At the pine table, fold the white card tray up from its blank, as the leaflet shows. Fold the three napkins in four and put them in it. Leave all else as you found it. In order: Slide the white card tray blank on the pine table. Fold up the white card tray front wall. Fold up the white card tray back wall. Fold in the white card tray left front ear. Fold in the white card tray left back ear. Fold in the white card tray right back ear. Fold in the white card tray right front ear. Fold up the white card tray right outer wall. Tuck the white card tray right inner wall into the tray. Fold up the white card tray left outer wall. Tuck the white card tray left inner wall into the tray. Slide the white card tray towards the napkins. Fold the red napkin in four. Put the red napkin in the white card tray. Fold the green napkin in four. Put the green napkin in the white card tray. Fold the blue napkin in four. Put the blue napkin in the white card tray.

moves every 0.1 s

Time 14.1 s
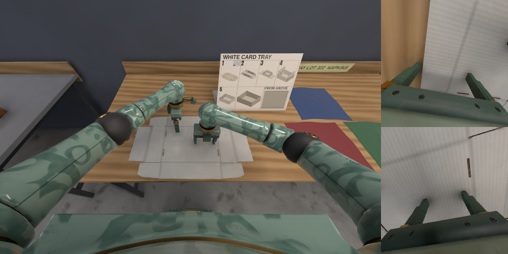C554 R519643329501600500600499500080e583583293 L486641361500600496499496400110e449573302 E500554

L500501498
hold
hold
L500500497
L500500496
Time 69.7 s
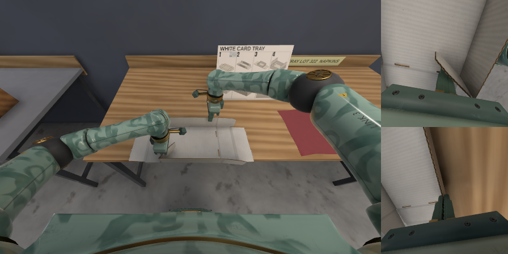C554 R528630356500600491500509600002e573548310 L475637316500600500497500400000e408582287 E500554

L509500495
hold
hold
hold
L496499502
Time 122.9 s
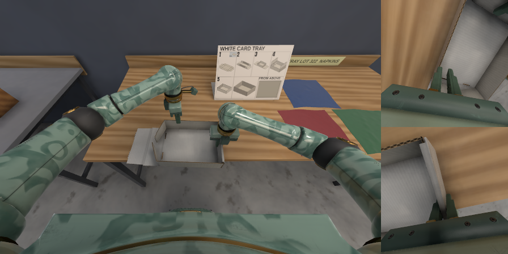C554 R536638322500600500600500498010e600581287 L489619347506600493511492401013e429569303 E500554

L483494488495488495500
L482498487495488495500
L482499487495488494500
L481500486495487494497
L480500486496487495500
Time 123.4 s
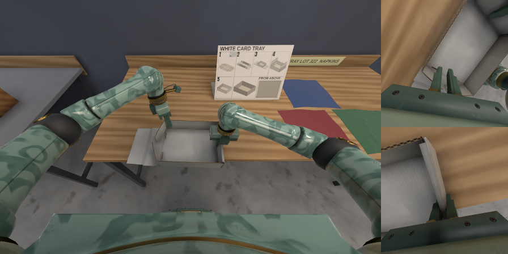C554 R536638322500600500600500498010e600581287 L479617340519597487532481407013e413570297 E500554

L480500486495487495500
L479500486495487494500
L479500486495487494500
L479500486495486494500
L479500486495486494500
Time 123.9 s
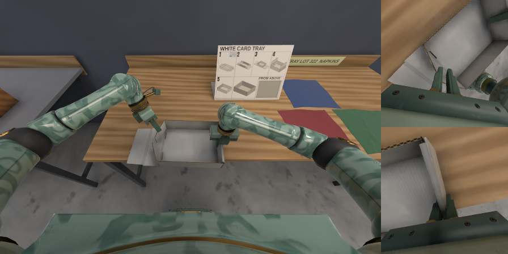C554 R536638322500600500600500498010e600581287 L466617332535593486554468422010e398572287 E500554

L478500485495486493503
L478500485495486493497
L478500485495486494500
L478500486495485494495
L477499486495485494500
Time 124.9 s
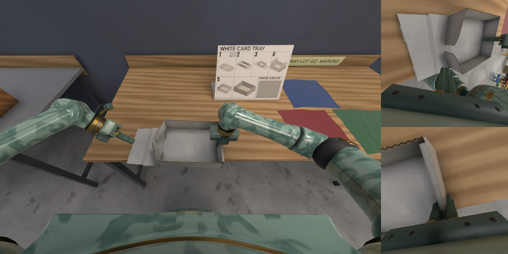C554 R536638322500600500600500498010e600581287 L442618317562579497574441468000e372564256 E500554

L481510486495486494500
L482512486495487494500
L482514486496487494500
L483514486496487494500
L484514487496487494500
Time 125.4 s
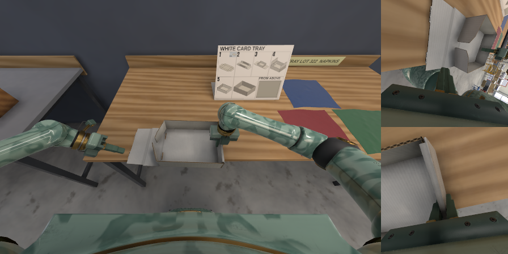C554 R536638322500600500600500498010e600581287 L433624310570572506572431491000e367556244 E500554

L484514487496488495500
L483513487496488495500
L486514489496488495500
L490518491497489494500
L495523493499491494500
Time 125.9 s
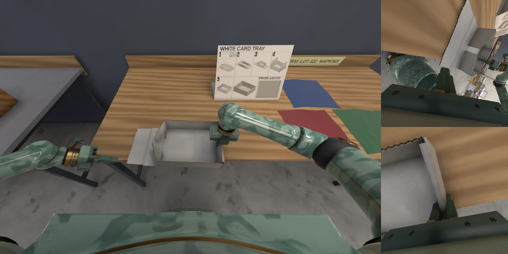C554 R536638322500600500600500498010e600581287 L424632303574565518564424513000e366552239 E500554

L501527496501492493500
L503522498501495494500e507527492
L502510499501498497500e504514494
hold
hold
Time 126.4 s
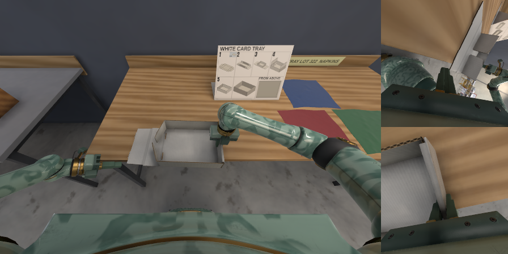C554 R536638322500600500600500498010e600581287 L424642302578557526554418518000e368561236 E500554

hold
hold
R500499500500499500500 L503506499500499500500
R500499500500498500500 L506512498500498500500e505515494
R500500500500498500500 L506512498e505515493
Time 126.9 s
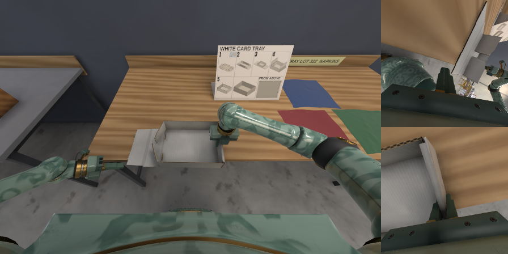C554 R536638322500600500600500499010e599581287 L425645302577557527554418519000e369564235 E500554

R500500500500498500500 L505508499e504511497
L503504500e502505499
Le501502499
R500499499
hold
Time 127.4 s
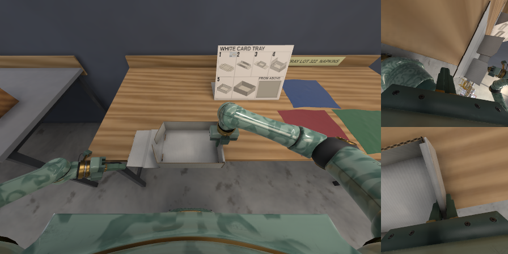C554 R536638323500600499600500501010e599581287 L427647302577557528554418519000e370567234 E500554

L502500500
L505501500
L509501500
L510499500
L508496501
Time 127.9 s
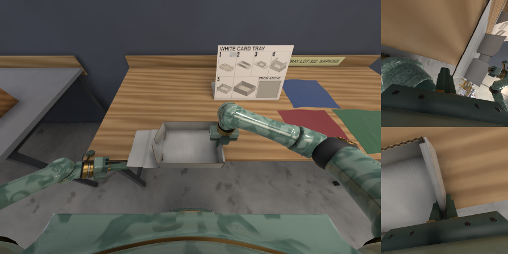C554 R536638322500600499600500501010e599581287 L430647302577557528554418519000e370568234 E500554

L505490501
L504485500
L503484500
L503486500
L503487501
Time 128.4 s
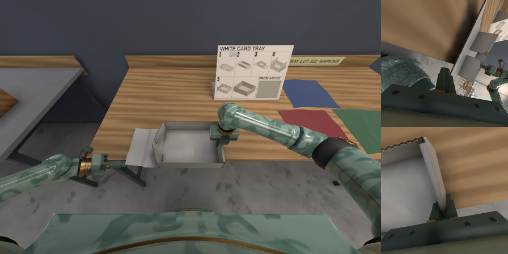C554 R536638322500600499600500501010e599581287 L432640302577557528554418519000e368563235 E500554

L503488501
L502492501
hold
hold
hold
L503495501500501500500
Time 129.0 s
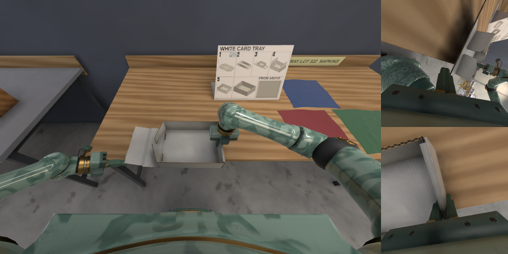C554 R536638322500600499600500501010e600581287 L433637302577557528554418519000e368560235 E500554

L506489502500502499500
L507487503500502499500
L508488504501502499500
L510489505501503499500
L511490507500503499500
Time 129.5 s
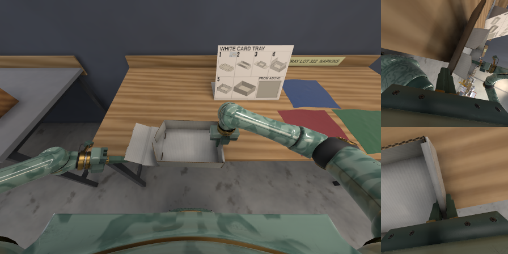C554 R536638323500600499600500501010e600581287 L436632304579556525554417516000e367559237 E500554

L511491507500503498500
L511493506500503498500
L508496504500502499500
hold
R499499499501499500497
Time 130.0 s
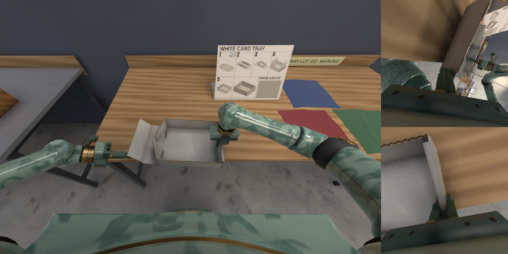C554 R536638323500600499600500501010e600580287 L440629307581555521553416514000e368561239 E500554

hold
hold
hold
L497503499500499500500
L493506498500498500500
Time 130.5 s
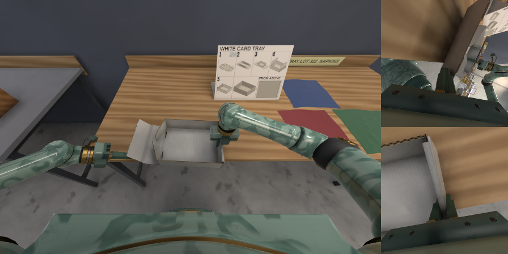C554 R536638322500600500600500500010e600581287 L439630307581555522553416514000e368561239 E500554

L491509497500498500500
L490510497500498501500
R499500500500499500500 L492510498
R500500500 L494508499500499501500
L497505499
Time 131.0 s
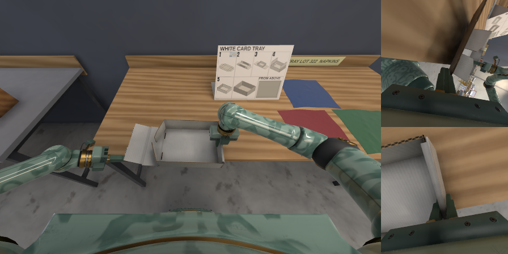C554 R536638322500600500600500501009e600581287 L435634306579556524554417516000e368562237 E500554

L499501499
hold
hold
R501499500500499500515
hold
R500500499
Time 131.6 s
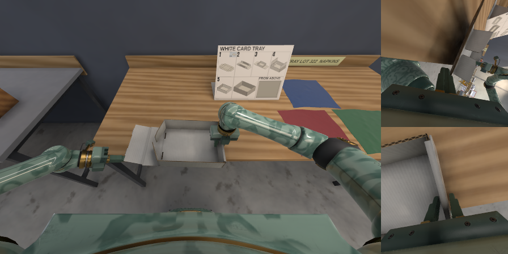C554 R536638323499600500600501501024e600581287 L435635306579556524554417516000e368562237 E500554

hold
R500497500
R500485500
R500472500500500500504
R499467499
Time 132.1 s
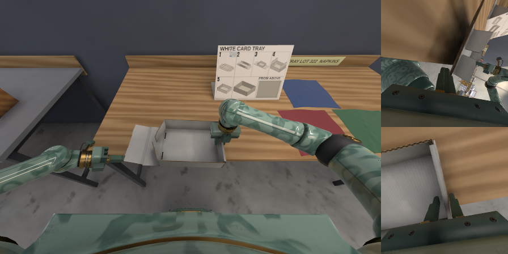C554 R536631323500600500600500502026e601577289 L435635306579556524554417516000e368562237 E500554

R496468499500500500504e500484511
R485475499e490489513
R474484498e480493516
R468490498502500500500e475497515
R466494498506501500500e474500513
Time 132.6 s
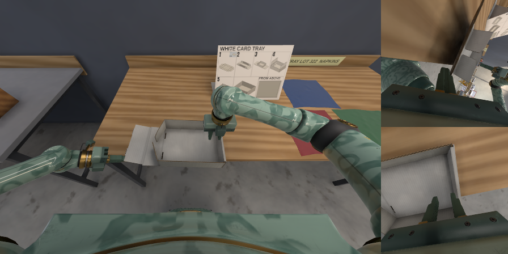C554 R526620322500600502600500502030e594572296 L435635306579556524554417516000e368562237 E500554

R464497498509501500500e472503511
R462499498510501500503e469505509
R460500499511501500500e466505508
R459500498511501500500e464504507
R459500497511501500500e462504505
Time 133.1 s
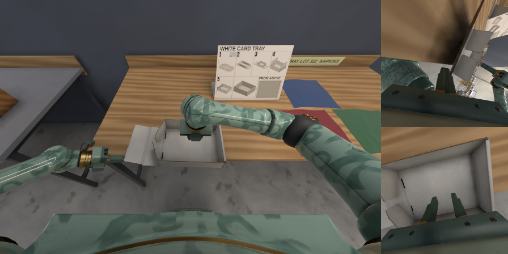C554 R504619321501598521600499500033e576573301 L435634306579556524554417516000e368562237 E500554

R458500498511501500500
R458499498511501500500
R459499498511501501503
R461500498511500501500
R462502498510500500500
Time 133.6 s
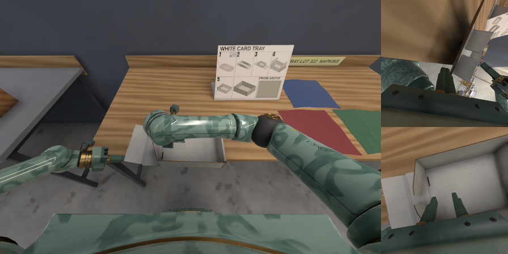C554 R481619320501591541600500498036e554574301 L435634306579556524554417516000e368562237 E500554

R464505499507500500500
R466507499
R467510499
R470511499
R482507499
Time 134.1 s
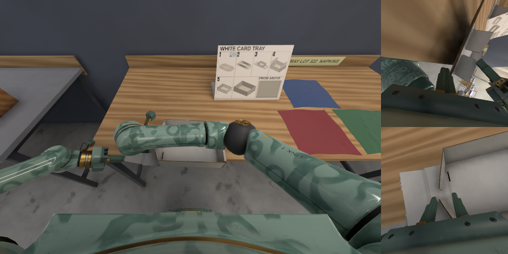C554 R462623320502588547600500497036e535574296 L435634306579556524554417516000e368562237 E500554

hold
hold
hold
hold
hold
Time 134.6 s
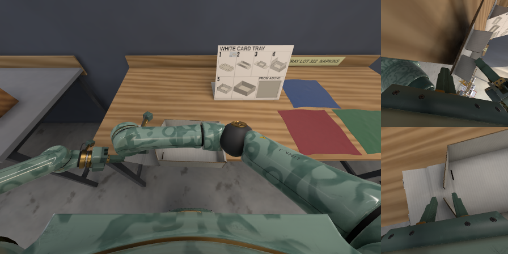C554 R461623320501588547600500498036e534574295 L435634306579556524554417516000e368562237 E500554

R502509507
R503518513500499500500
R502522513
R501520511500500500488
R500514507
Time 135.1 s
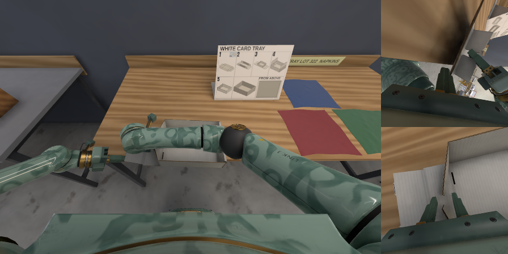C554 R462632325501588547600500498034e534576294 L435634306579556524554417516000e368562237 E500554

R501508503500500500483
R502504501
R504502500500500501497
R506501500
R507502499
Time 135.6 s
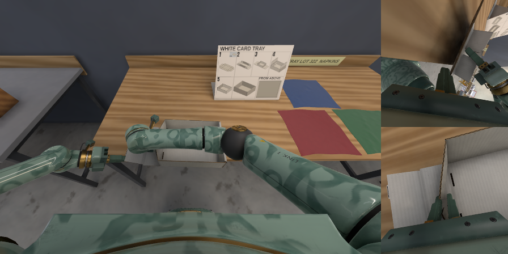C554 R463635326500588547600500498014e535578294 L435634306579556524554417516000e368562237 E500554

R508503499
R509503500500500500495
R509503500
R509503500
R507501500
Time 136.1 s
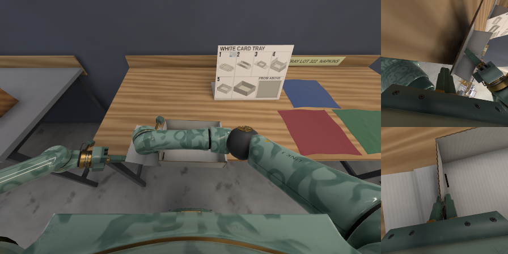C554 R468637326500589546600501498009e540579295 L435634306579556524554417516000e368562237 E500554

R506500500
R504500499
R501500499500500500503
R500500500500500499503
R500500500500500499496
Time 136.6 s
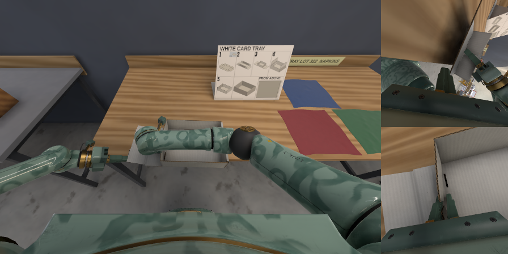C554 R469637326501589546600500498012e541580295 L435634306579556524554417516000e368562237 E500554

hold
hold
hold
R500499500501500500497
hold
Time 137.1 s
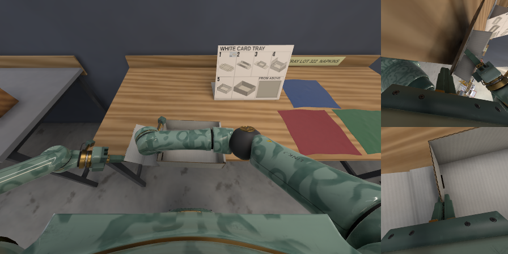C554 R469637326500588547600500499003e542580295 L435634306579556524554417516000e368562237 E500554

hold
hold
R501500500 L504495503
R501501500500500500506 L509491506500501499500
R500502499 L513490510501503499500
R500502499 L516490512501504499500
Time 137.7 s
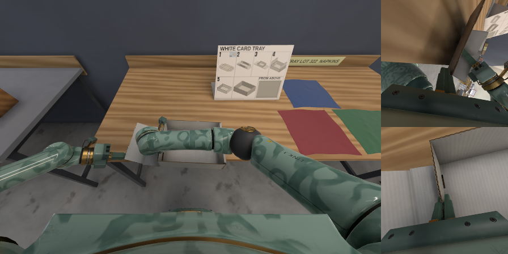C554 R469638326500588547600501499003e542580295 L438632308580555522553417514000e369564239 E500554

R500502499500500499500 L518491515500505498500
R499502498 L520492517500506498500
R498501497500499500506 L520495518501507497500
L518499517501508497500
R498500498 L515501516501508497500
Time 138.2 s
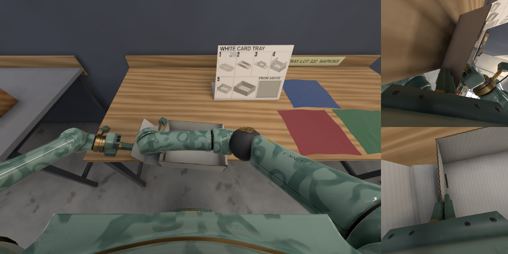C554 R470639327501588547600500498004e542580295 L447629317585552511552415507000e375573248 E500554

L512502514500506497500
L508501509500503498500
L505500504
hold
hold
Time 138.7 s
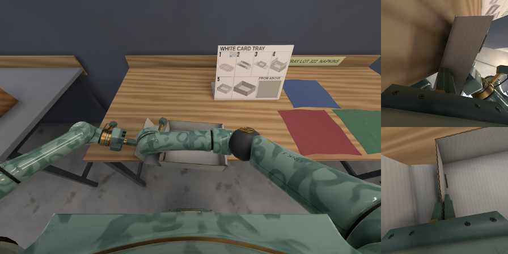C554 R470639327502588547600499498004e541580295 L450629320586550506550413503000e378577253 E500554

L497504505500501502500
L493508510500503504500
L496509508500503503500
L500509504500502503500
L503509502500502503500
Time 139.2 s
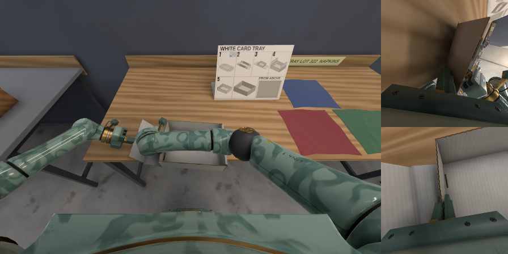C554 R470639327501588547600500498004e541580294 L448632323584554502554416501000e381579257 E500554

L506508502500502502500
L508505502500502501500
L508501502500502500500
L507497501
L507495501500500499500
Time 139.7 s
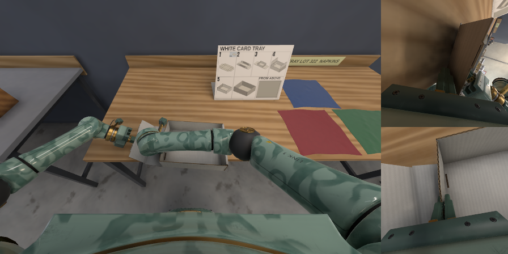C554 R470639327501588547600500498004e542580294 L450635325583556498556417499000e383580260 E500554

L506494501
L506495501501499498500
L505497500
hold
L504499500500500499500
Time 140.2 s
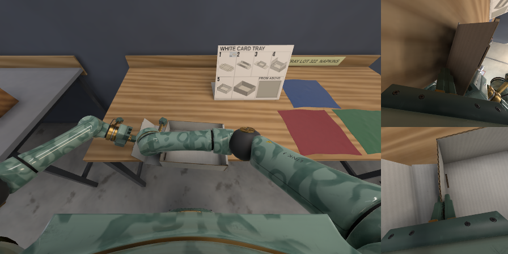C554 R470639327501588547600500498004e542580295 L452633325583555499555417499000e383580260 E500554

hold
hold
L500500500
R497499497499499501510 L496500501
R497499498499499500505 L495500501
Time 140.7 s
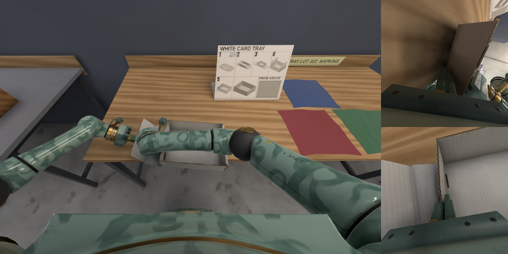C554 R470639327501588547600500498004e542580295 L451633325583555498555417499000e383580260 E500554

R498500498500499500512 L495500501
R499497498e499496502
R500494499498500500507
R500491498493501501500
R500490497488503501500
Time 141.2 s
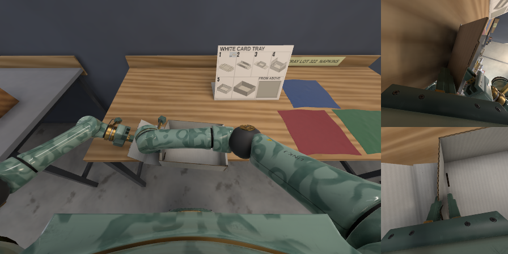C554 R469637326501589545600500498017e541579296 L449633325584555499555416499000e383580260 E500554

R501489497486503500500
R501489498487503500500
R501493499492502501500
hold
R501499500499500500500
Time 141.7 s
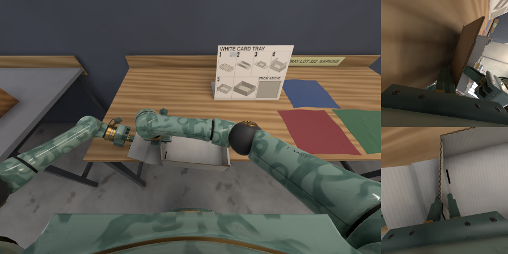C554 R470633325501597526600500494017e541576297 L450633325584555499555416499000e383580260 E500554

hold
hold
R500496499
R501493499500501500495
R503493499
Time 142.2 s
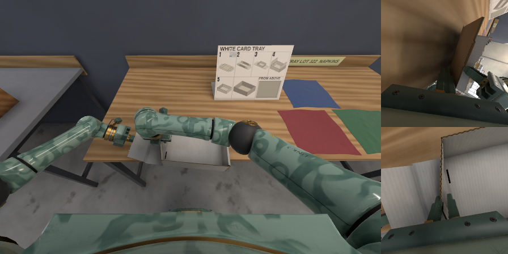C554 R470632325501597525600500493015e541576297 L450633325584555499555416499000e383580260 E500554

R505495499500500500497
R506497499
R507499499
R508499499
R507500499
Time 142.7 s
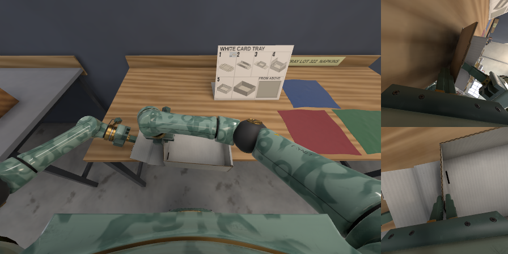C554 R473630325502597525600500493008e544576298 L450633325584555499555416499000e383580260 E500554

R504500500
R502500500501500500503
R500499499501500500503
R500499499500500500497
hold
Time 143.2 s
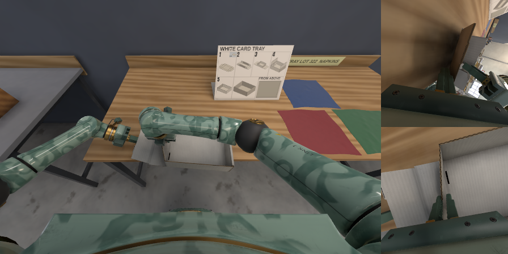C554 R474630325501597526600500493009e546576299 L450633325584555499555416499000e383580260 E500554

R500500500
R500500500500500500497
hold
hold
hold
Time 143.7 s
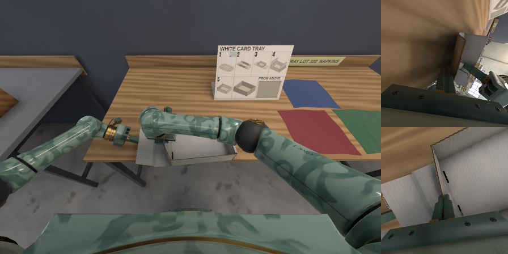C554 R474630325501597526600501493002e546576298 L450633325584555499555416499000e383580260 E500554

hold
R500499499500500499505
hold
hold
R500503500
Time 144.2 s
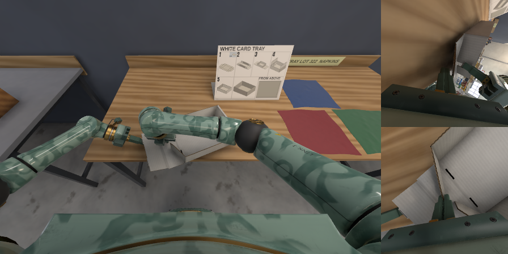C554 R474630325502597525600500493002e545576298 L450633325584555499555416499000e383580260 E500554

R500506500
R500508500
R500507500
R500506500
R500506500
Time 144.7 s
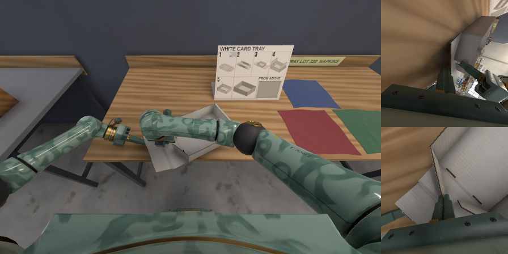C554 R474633325503597526600499493002e544577297 L450634325584555499555416499000e383580260 E500554

R500505499
R500504499
hold
hold
L491495500
